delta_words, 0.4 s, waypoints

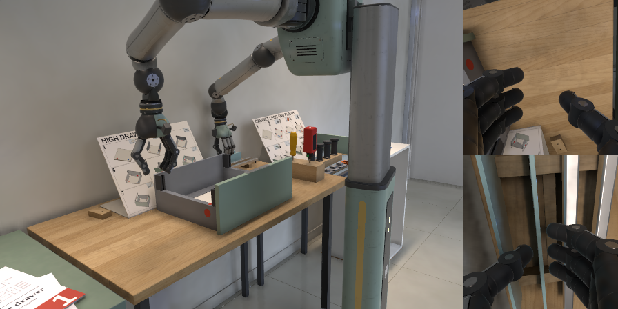R -55 451 1817, 6 100 -5, 75 -8 -66, 14, tips 0 -17 145, 23 15 146, 0 15 146, -23 15 146. L -216 281 1022, 0 100 0, -86 0 -51, 36, tips 0 28 145, 23 -26 146, 0 -26 146, -23 -26 146. Base. Camera 521, -1 24 97, 100 4 0

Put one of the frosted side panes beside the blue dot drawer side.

R left 1 down 11 tipaway 0 open 1t500500500i500500500m500500500r500500500 L right 1 open 1t500500500i500500500m500500500r500500500 B500500500
